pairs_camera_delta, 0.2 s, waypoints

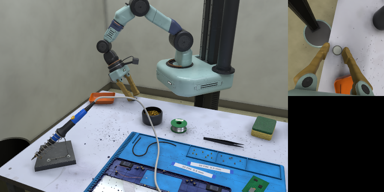R -46 -6 1076, 49 85 18, -39 40 -83, 37. Camera 486, -1 -90 -44

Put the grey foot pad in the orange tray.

position x=+8 y=-5 z=+12 rotation rx=+0.1 ry=+0.0 rz=-0.1 grip=+1
